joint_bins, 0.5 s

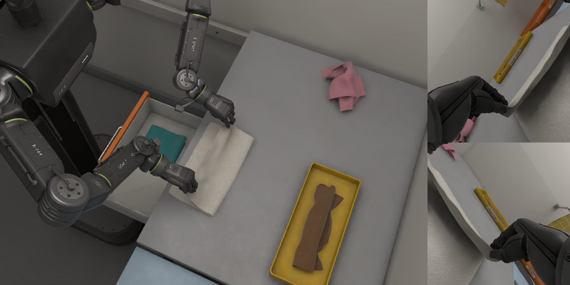R joints 88 31 -127 115 7 -73 105, 528 -104 928, 37 -14 -92, 92 19 35, 0, tips 13 30 106, 20 41 105, 7 40 106, -9 36 47, -18 35 43. L joints 85 42 -124 115 1 -64 99, 539 147 927, 38 11 -92, -91 24 -35, 0, tips 13 -35 106, 21 -42 106, 4 -41 107, -9 -36 47, -18 -35 43. Torso joints 794. Base. Camera 806 -534 2172, -20 42 -88, 91 41 -1

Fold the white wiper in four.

46 150 180 129 57 108 98 2 128 128 128 128 128 128 128 128 128 128 128 128 128 128 128 78 139 144 131 69 110 137 0 128 128 128 128 128 128 128 128 128 128 128 128 128 128 128 128 128 128 128
